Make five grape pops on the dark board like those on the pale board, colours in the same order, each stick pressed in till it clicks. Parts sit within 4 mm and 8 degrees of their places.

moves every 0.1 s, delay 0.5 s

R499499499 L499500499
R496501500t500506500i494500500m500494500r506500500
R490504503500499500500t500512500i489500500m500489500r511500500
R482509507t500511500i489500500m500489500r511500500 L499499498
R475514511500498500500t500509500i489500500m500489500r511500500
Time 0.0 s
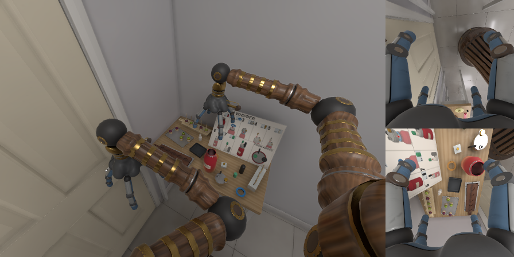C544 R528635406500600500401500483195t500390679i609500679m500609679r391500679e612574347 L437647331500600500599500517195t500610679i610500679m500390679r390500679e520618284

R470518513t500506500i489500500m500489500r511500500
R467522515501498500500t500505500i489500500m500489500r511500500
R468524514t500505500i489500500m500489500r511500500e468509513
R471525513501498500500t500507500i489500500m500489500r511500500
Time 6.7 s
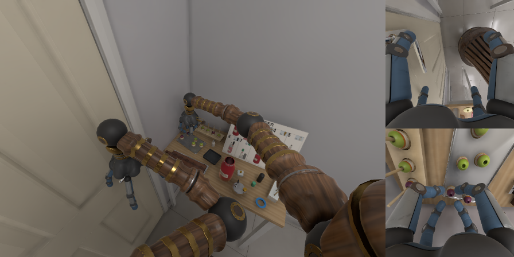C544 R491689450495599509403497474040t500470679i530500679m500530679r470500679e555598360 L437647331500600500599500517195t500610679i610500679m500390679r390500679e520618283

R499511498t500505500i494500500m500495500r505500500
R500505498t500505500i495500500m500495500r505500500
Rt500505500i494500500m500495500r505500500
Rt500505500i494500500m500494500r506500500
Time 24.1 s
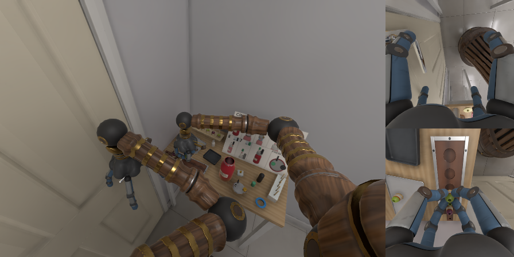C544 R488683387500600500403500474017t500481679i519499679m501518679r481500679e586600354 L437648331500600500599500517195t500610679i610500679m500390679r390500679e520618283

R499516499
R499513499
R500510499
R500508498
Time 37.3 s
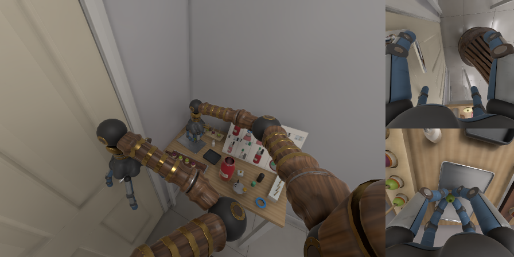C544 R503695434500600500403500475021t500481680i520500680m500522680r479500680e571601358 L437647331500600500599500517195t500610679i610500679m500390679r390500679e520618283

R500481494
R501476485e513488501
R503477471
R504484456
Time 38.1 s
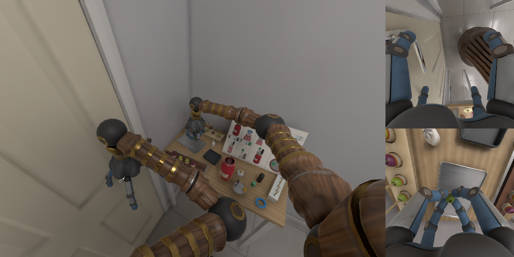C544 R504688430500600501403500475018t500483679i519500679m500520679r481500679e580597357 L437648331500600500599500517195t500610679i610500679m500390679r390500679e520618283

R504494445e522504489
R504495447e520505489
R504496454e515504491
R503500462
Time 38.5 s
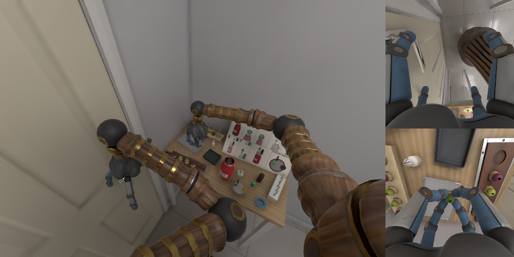C544 R506683408500600502403500475018t500483679i519500679m500520679r481500679e595597352 L437648331500600500599500517195t500610679i610500679m500390679r390500679e520618284

R501503474
R500505486i489498494m502487493r513501493
R500505494
R499503497
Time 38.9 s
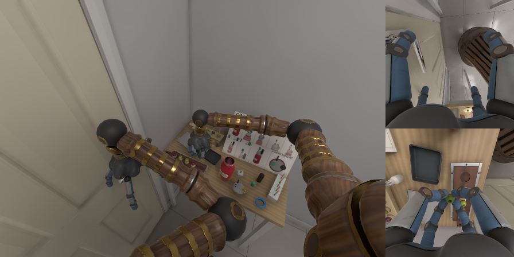C544 R508681385500600502403500475018t500483679i519500679m500520679r481500679e605599347 L437648331500600500599500517195t500610679i610500679m500390679r390500679e520618284

hold
hold
hold
R500506499
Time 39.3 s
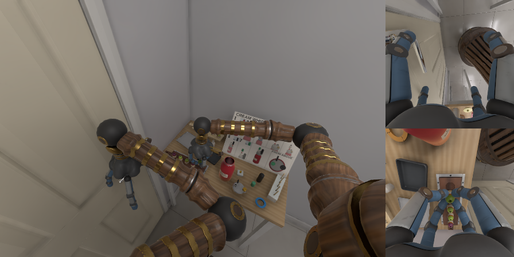C544 R508682376500600501403500475018t500483679i519500679m500520679r481500679e607601345 L437648331500600500599500517195t500610679i610500679m500390679r390500679e520618284

R501514500
R501517500
R500515499
R500512499
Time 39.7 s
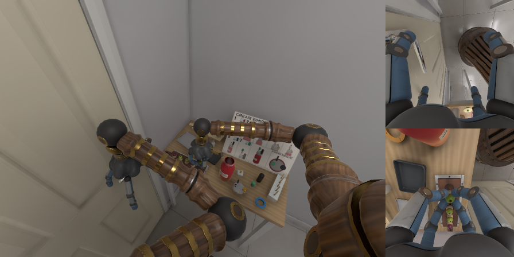C544 R508683375500600500403500475018t500483679i519499679m501520679r481500679e607601345 L437648331500600500599500517195t500610679i610500679m500390679r390500679e520618284

R500509498
R499506498
R499504499
R499502499i489500494m500487493
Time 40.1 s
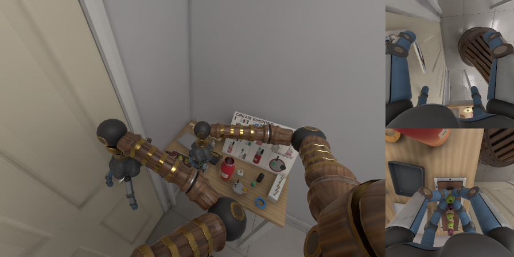C544 R509690375500600500403500475018t500483679i519499679m501520679r481500679e606605343 L437648331500600500599500517195t500610679i610500679m500390679r390500679e520618284

hold
hold
R500499499t500506497i492500496m500490495r509500495
Rt500502499i497500499m500497499r503500499
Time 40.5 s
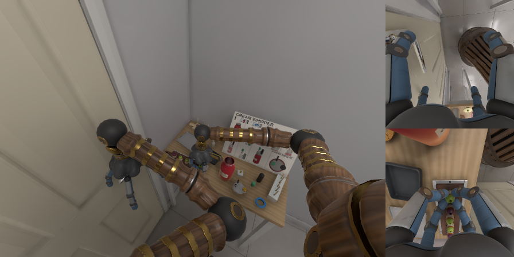C544 R509693375500600500403500475018t500483679i519499679m501520679r481500679e606607343 L437648331500600500599500517195t500610679i610500679m500390679r390500679e520618284

Rt500499500i501500500m500501500r499500500
Rt500499500i501500500m500501500r499500500
Rt500498500i502500500m500502500r498500500
Rt500498499i502500499m500502499r498500499
Rt500494499i505500499m500505499r495500499
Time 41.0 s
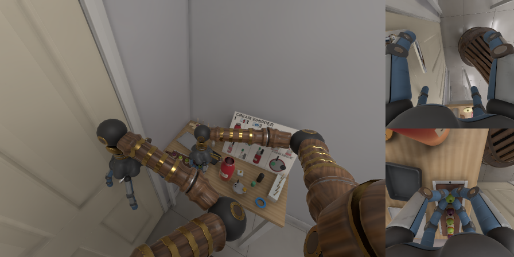C544 R509694375500600500403500475019t500482679i520500679m500521679r480500679e606607343 L437648331500600500599500517195t500610679i610500679m500390679r390500679e520618284

Rt500495500i504500500m500504500r496500500
Rm500502500r498500500
hold
R499498499m500499500
R499493499
R499486498e501491503
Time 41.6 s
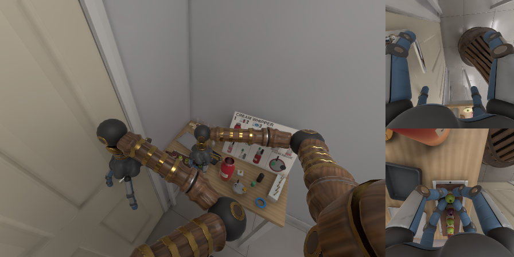C544 R509694375500600500403500475030t500476679i524500678m500525679r475500678e606607343 L437648331500600500599500517195t500610679i610500679m500390679r390500679e520618284

R502477496
R505469492500501500500
R510462485
R515458479
R518457475499501499500e522478493
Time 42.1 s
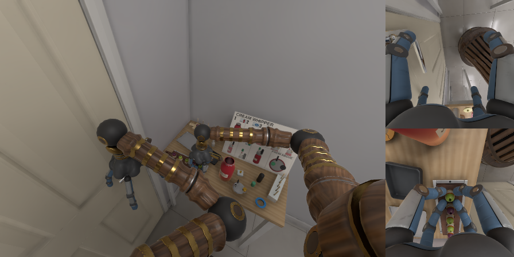C544 R509691375500600500403500475031t500475679i525500679m500525679r475500679e607605343 L437648331500600500599500517195t500610679i610500679m500390679r390500679e520618284

R520459474e522476492
R524462474499501499500
R530466475499501500500
R537473476499501500500
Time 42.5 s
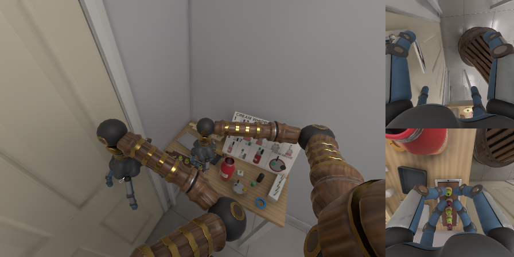C544 R514675370500600501403500476030t500475679i525500679m500525679r475500679e614598341 L437648331500600500599500517195t500610679i610500679m500390679r390500679e520618284

R542480478
R546489481499501499500
R548496484e540492455
R549502485499501500500
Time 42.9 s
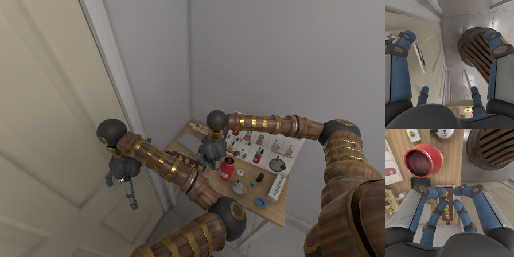C544 R525659359500600501403500477030t500475679i525500679m500525679r475500679e626589335 L437648331500600500599500517195t500610679i610500679m500390679r390500679e520618284

R549505485
R548509484500501499500
R547512484500501499500
R546514484
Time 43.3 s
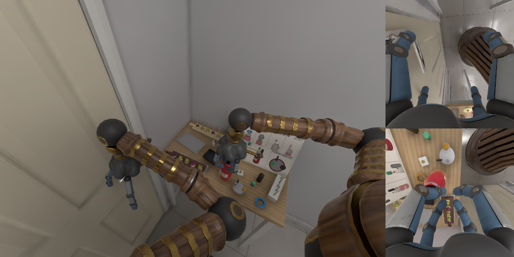C544 R544653350500600500402500479030t500475679i525500679m500525679r475500679e642585317 L437648331500600500599500517195t500610679i610500679m500390679r390500679e519618284

R546516484500501499500e518499444
R545517483e515496445
R545518484500501499500
R543519485
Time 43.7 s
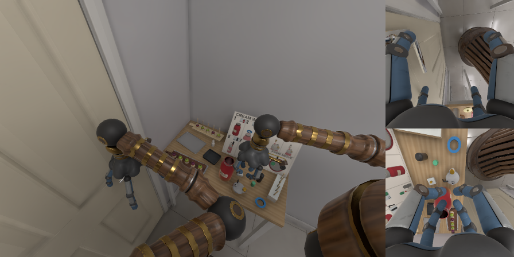C544 R566657344500600500402500480030t500475679i525500679m500525679r475500679e656585292 L436648332500600500599500517195t500610679i610500679m500390679r390500679e519618285

R539518486500501499500
R531516488500502499500e503489471
R523514491e503478485
R514510495e503479494
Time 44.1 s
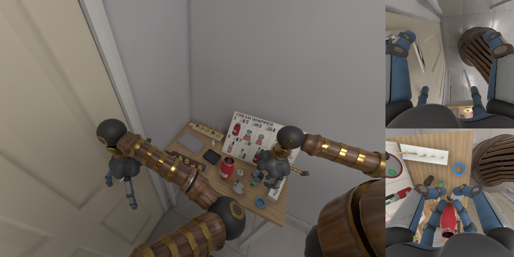C544 R586665337500600500402500481030t500475679i525500679m500525679r475500679e662585267 L436648332500600500599500517195t500610679i610500679m500390679r390500679e519618285

R506506497500500500500e501487500
R501503498e501493501
hold
hold
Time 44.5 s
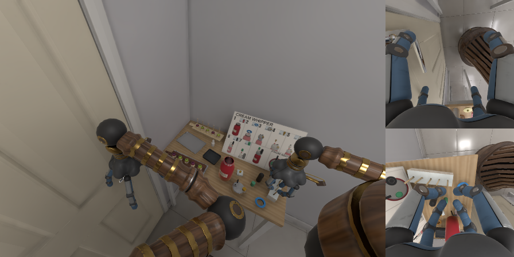C544 R600673332500600500401500483030t500475679i525500679m500525679r475500679e663580253 L436648332500600500599500517195t500610679i610500679m500390679r390500679e519618285

hold
R499507500t500506500i495500500m500495500r504500500e500496507
R499516500e500488515
R499520500t500506500i495500500m500495500r504500500e500485518
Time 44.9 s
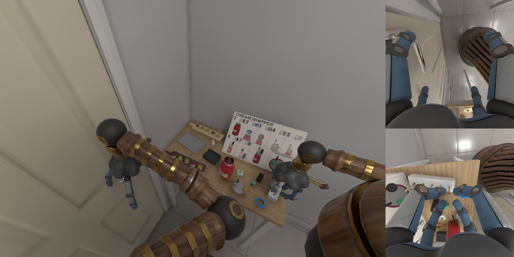C544 R602675331500600500401500483030t500475679i525500679m500525679r475500679e664576252 L436648332500600500599500517195t500610679i610500679m500390679r390500679e519618285

R500519500t500506500i495500500m500494500r505500500e499491516
R499515499t500506500i495500500m500495500r505500500e499499510
R500510498t500506500i495500500m500494500r505500500e499503505
Rt500506500i494500500m500494500r505500500
R499500498t500506500i494500500m500494500r505500500
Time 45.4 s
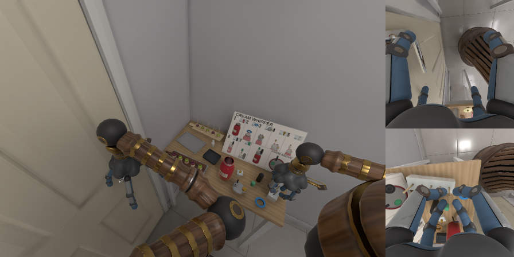C544 R602680332500600500401500483022t500480679i521500679m500521679r478500679e664572258 L436648332500600500599500517195t500610679i610500679m500390679r390500679e519618285

Rt500506500i494500500m500494500r505500500
Rt500505499i493500499m500493499r506500500
Rt500502498i492500498m500498498r507500499
Rt500502498i493500498m500498498r508500499
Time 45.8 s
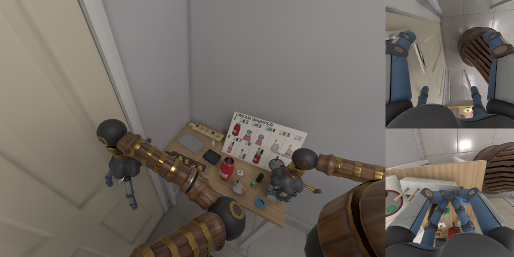C544 R602686332500600500401500483009t500487679i516500679m500515679r483500679e664572260 L436648332500600500599500517195t500610679i610500679m500390679r390500679e519618285

R500499499t500510495i488500493m500487493r511500493
R499493499t500519490i478500485m500474485r521500485
R499485499t500521487i473500480m500470480r525500480
R499475499t500521487m500470479r525500482e500478500
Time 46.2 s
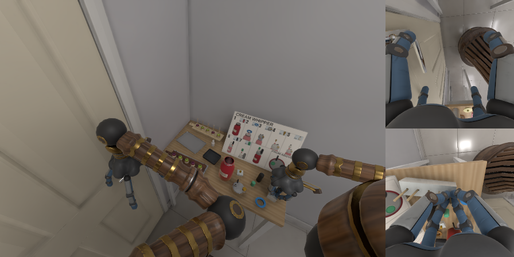C544 R602686332500600500401500483002t500490681i513500681m500512681r487500681e664572260 L436647332500600500599500517195t500610679i610500679m500390679r390500679e519618285

R497468500i474499481m500469478r525500482e498460508
R483465503t500521486i473499481m501468478r526500482e496459520
R468466508500499500500t500523485i471499479m501466476r527500480
R458473510t500525482i468499476m501463472r530500477
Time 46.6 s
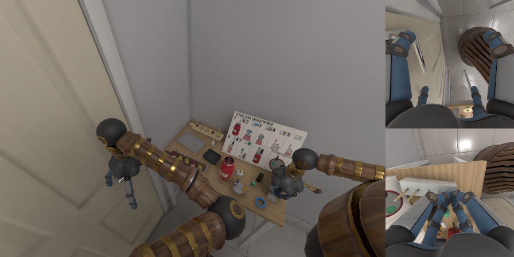C544 R602684332500600500401500483000t500492680i509501679m500511680r490500679e664570260 L436647332500600500599500517195t500610679i610500679m500390679r390500679e519618285

R452481512t500527481i466499474m501461470r533500475
R450486512
R449488512500499500500
R448488513r532501476e482515553
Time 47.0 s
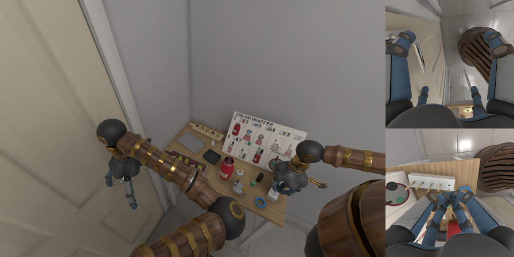C544 R597671333500600500402500483000t500493679i509501679m500510680r491500678e662556268 L436648332500600500599500517195t500610679i610500679m500390679r390500679e519618285

R448489513500499501500
R449490513500499501500
R450491514
R449492514500499500500
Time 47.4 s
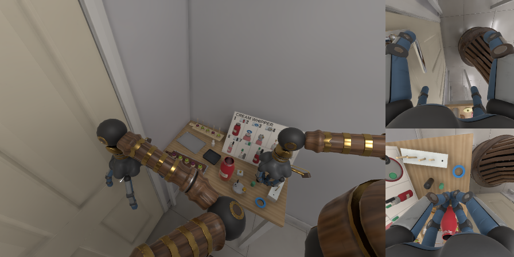C544 R577663339501600500402501482000t500493679i508501679m500510680r491500678e657557289 L436648332500600500599500517195t500610679i610500679m500390679r390500679e519618284

R449493516e462504550
R449495518500499501500e462503545
R451498520
R453501522501499501500
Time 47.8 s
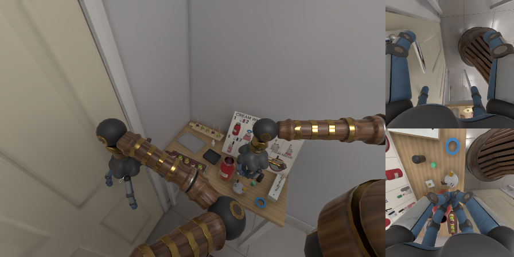C544 R555658346501600500402501480000t500493679i508501679m500510680r491500678e646561313 L436647332500600500599500517195t500610679i610500679m500390679r390500679e519618284

R453503523
R453504525501499500500i467500475r531501477e456508532
R454505527e456507529
R455506528e457510524
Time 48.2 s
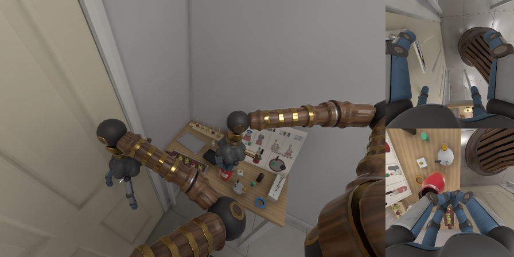C544 R533657354501600499402500479000t500493679i508501679m500510680r491500678e629564334 L437648331500600500599500517195t500610679i610500679m500390679r390500679e519618284

R457507528501499501500e458511521
R458509529e460512518
R459509530501499501500e459510516
R458510530
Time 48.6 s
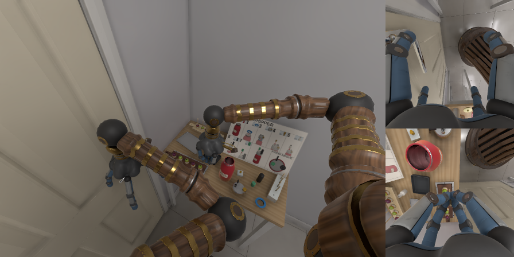C544 R513658365501600499402501478000t500493679i508501679m500510680r491500678e609567349 L437647331500600500599500517195t500610679i610500679m500390679r390500679e520618284

R458510530t500527481m501460469
R460511529502499500500
R464511526e460511507
R471510522501499501500r530502478e466507505
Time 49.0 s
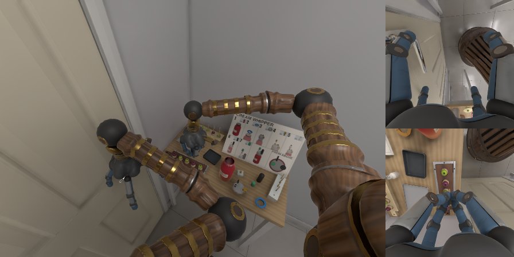C544 R494662379501600499403500477000t500493679i509501679m500510680r491501678e591571358 L437648331500600500599500517195t500610679i610500679m500390679r390500679e520618284

R478509517
R487507510
R493505504
R498503501
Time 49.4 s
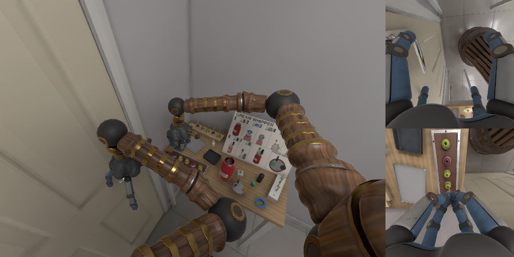C544 R477667392501600499403501476000t500493679i509501679m500510680r491501678e571577362 L437648331500600500599500517195t500610679i610500679m500390679r390500679e520618283

hold
hold
R499499499
Rt500528480i468500475m501460467
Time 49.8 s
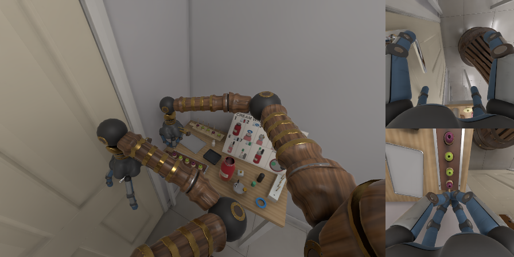C544 R468671399500600499403500475000t500493679i508501679m500510680r491501678e563578363 L437647331500600500599500517195t500610679i610500679m500390679r390500679e521618283

hold
R500503499
R500509498499500500500
R500512498
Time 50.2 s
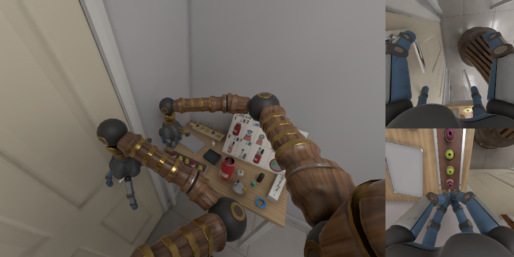C544 R468671399500600500403500475000t500493679i508501679m500510680r491501678e563579363 L437647331500600500599500517195t500610679i610500679m500390679r390500679e520618283

R499511498499500500500
R499509498
R499508498i468500476m501459467r529502479
R499507499
R499508499
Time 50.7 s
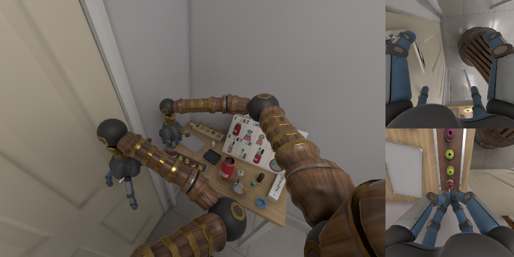C544 R468674399500600499403499475000t500493679i508501679m500510680r491501678e563581363 L437647331500600500599500517195t500610679i610500679m500390679r390500679e520618283

R499509499
R499508499e494504500
R499507498e495503500
R500506498e496504500
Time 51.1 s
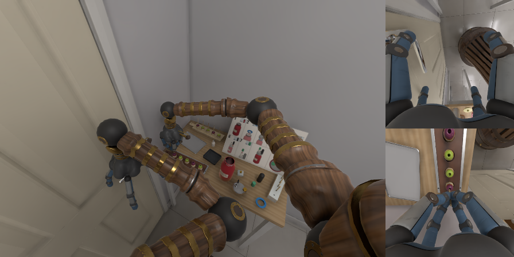C544 R468678399500600498403499475000t500493679i508501679m500510680r491501678e562584363 L437647331500600500599500517195t500610679i610500679m500390679r390500679e520618283

R500506498
hold
hold
R500508499
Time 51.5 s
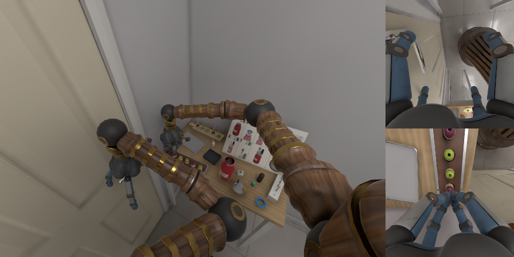C544 R468682399500600498403499475000t500493679i508501679m500510680r491501678e561586363 L437648331500600500599500517195t500610679i610500679m500390679r390500679e520618283

R500510499
R500511498t500526482i465499473m500462471r534499474
R500512498
hold
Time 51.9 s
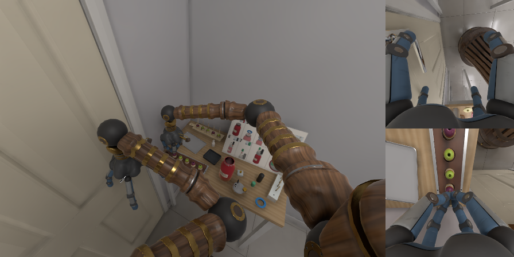C544 R468683400500600498403499475000t500493679i508501679m500510680r491501678e561586363 L437648331500600500599500517195t500610679i610500679m500390679r390500679e520618284

hold
R500506498t500514492i481499488m500479488r518500489
R501501498t500501500i499500500m500499500r501500500
R500501498t500499500i501500500m500501500r499500500
